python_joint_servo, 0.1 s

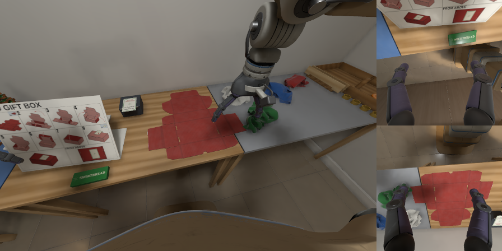R joints 126 26 -102 109 -84 31 81, 357 -200 1074, 0 0 -100, 0 100 0, 126, tips 0 -74 146, 0 74 147. L joints 119 -1 89 106 84 27 -107, 294 510 1051, 0 0 -100, 0 -100 0, 126, tips 0 75 146, 0 -74 147. Torso joints 509. Base. Head -7 51. Camera 97 -8 1373, 63 -8 -78, -12 -99 0
right.servo_j([2.202, 0.456, -1.779, 1.897, -1.465, 0.539, 1.412])
right.gripper.move(0.126)
right.move_thumb(0.000, -0.074, 0.146)
right.move_index(0.000, 0.074, 0.147)
left.servo_j([2.074, -0.025, 1.548, 1.855, 1.459, 0.472, -1.862])
left.gripper.move(0.126)
left.move_thumb(0.000, 0.075, 0.146)
left.move_index(0.000, -0.074, 0.147)
torso.move(0.509)
base.move(0.000, 0.000, 0.000)
head.move(-0.123, 0.884)

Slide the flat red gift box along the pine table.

right.servo_j([2.202, 0.452, -1.779, 1.893, -1.465, 0.539, 1.413])
left.servo_j([2.073, -0.021, 1.551, 1.849, 1.458, 0.471, -1.861])
base.move(-0.006, -0.057, 0.038)
